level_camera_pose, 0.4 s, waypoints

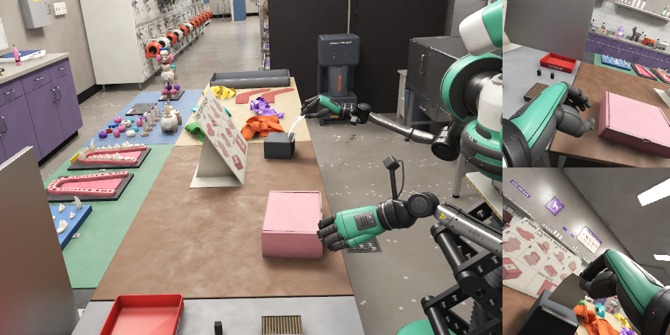R 182 499 1633, -86 48 20, -47 -88 8, 0, tips 15 42 123, 20 52 126, 4 53 125, -12 46 120, -27 50 110. L 158 538 862, -32 64 70, 92 4 38, 23, tips 15 -29 124, 21 -66 126, 4 -67 125, -13 -67 121, -27 -69 109. Base. Camera 1476, -2 40 92, 100 5 0
R546625658414548520453412508000t500500500i500500500m500500500r500500500l500500500 L539634465468564570592504538023t500500500i500500500m500500500r500500500l500500500 B500500500

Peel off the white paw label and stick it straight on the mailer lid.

R540612637419555519442420483000t502513495i500490496m500496498l500501500 L539635465468564570592504538024t500502500
